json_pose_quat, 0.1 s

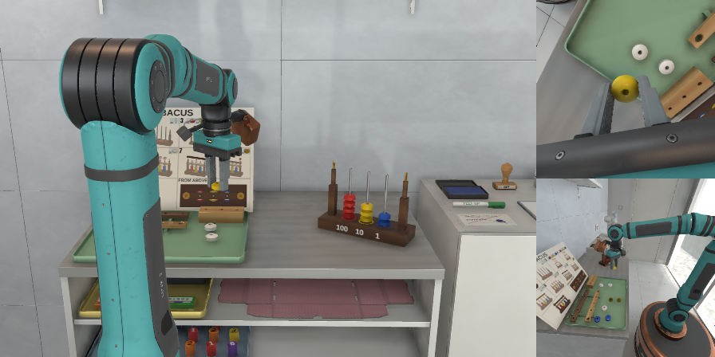R 566 68 158, 0 1 -100, 41 91 0, 29. Camera -659 -412 599, 91 27 -31, 28 -96 0
{"arm": {"position": [0.566, 0.068, 0.158], "rotation": [0.002, -0.207, -0.978, -0.003], "gripper": 0.029}}

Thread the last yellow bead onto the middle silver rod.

{"arm": {"position": [0.599, 0.006, 0.171], "rotation": [0.000, -0.194, -0.981, 0.001], "gripper": 0.000}}
